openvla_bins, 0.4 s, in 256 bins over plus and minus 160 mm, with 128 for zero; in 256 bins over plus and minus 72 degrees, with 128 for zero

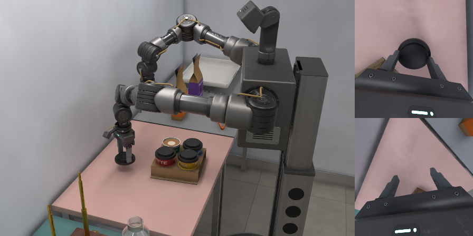R -141 -50 2004, -1 88 47, 85 -24 47, 82. L -226 159 1780, -1 88 47, -52 -41 75, 72. Base. Camera 1058, 1 -88 -47

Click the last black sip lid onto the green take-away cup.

128 128 128 128 128 128 190 185 79 130 128 128 128 164 128 128 128
